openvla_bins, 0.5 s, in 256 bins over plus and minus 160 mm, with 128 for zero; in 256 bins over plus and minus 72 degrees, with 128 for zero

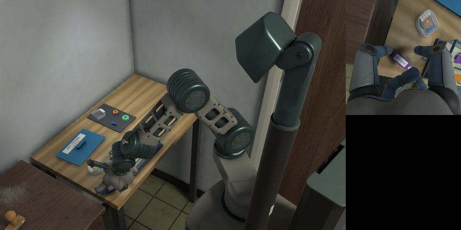R -207 253 1283, -23 51 83, 81 -38 45, 80, tips 0 -49 158, 49 0 157, 0 49 158, 24 0 99. Base. Camera 1827, 0 -76 -65

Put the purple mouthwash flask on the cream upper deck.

128 128 128 128 128 128 78 128 140 127 128 128 128 128 115 127 128 128 128 128 128 128
